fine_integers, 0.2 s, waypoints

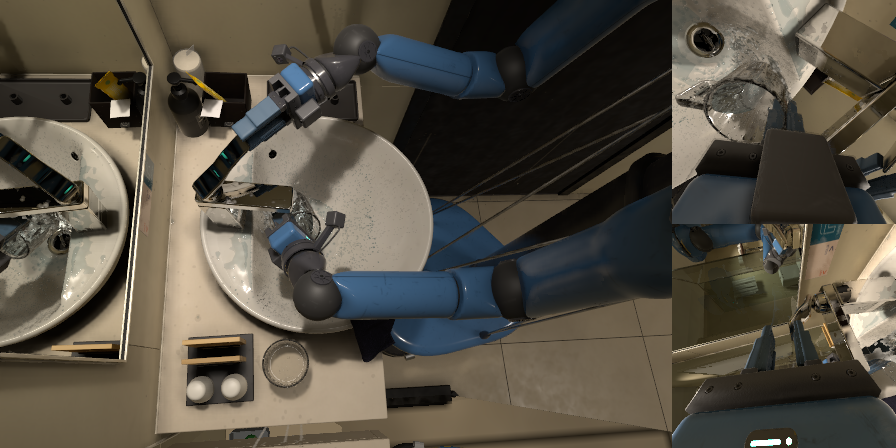R 586 129 299, 56 81 -18, -10 -14 -98, 29. L 519 178 129, 50 -66 -56, 66 -13 74, 7. Camera 402 435 909, 2 -32 -95, -96 -28 8
58574,12861,29933,-16877,5284,-4371,2857,51931,17849,12857,18428,11361,1042,737

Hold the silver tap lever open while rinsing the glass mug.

58503,12861,29934,-16865,5281,-4376,2846,52587,18414,12349,17293,13116,-438,30
